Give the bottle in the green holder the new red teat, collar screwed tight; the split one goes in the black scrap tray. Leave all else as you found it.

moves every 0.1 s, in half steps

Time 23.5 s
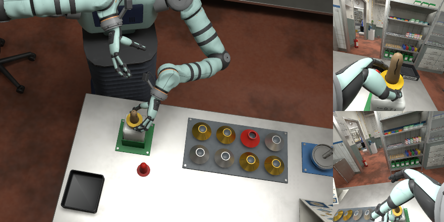C564 R491731401576558470455513411081t513490603i518589604m503590605e395703428 L488804386421558479474500596054t513493605i519427606m503426605e572809457

L494498508500424500500
L493498506500424500500
L493498506499424498500
L493498506499428498500
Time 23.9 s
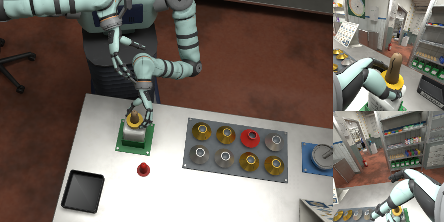C564 R490731401576558470455513411081t513490603i518589604m503590605e395703428 L488803385449557435421500562054t513493605i518427606m503426605e545824458

L494498508499442498500e384522510
L493498506499460498500e422506505
L497498505500478500500e459500502
hold
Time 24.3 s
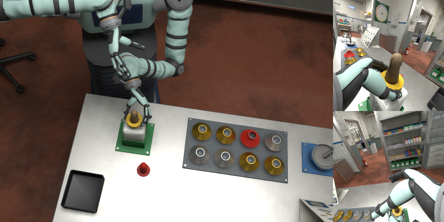C564 R490731401576558470455513411081t513490603i518589604m503590605e395703428 L488803386467557425408500539054t513493605i519427606m503426605e527827460

hold
hold
L501498502t500490500i499507500m500504500
L501498502500502500500t500497500i500502500m500501500
Lt500501500i500499500m500499500
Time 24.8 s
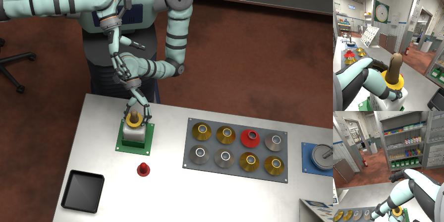C564 R490731401576558470455513411081t513490603i518589604m503590605e395703428 L488803386467557425408500540055t513494605i518427606m503426605e527827459

L502498501500506500500t500501500i500498500m500498500
L504498499500524500500t500501500i500498500m500498500
L506498498500544500500t500502500i500498500m500497500
L507498496500570500500t500507500i500494500m500495500e643462482
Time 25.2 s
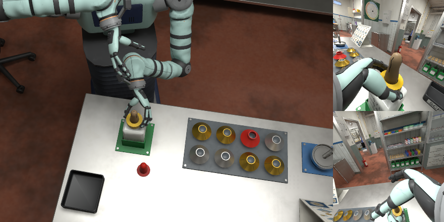C564 R490731401576558470455513411081t513490603i518589604m503590605e395703428 L488804385454557432417500556060t513496605i519425606m503423605e537826459

L507498496500590500500t499508500i499496500m500496500e682428481
L508496498502598499500t500505500i499497500
L507494496502598499500t500501500
L505492494501594502500t500499500
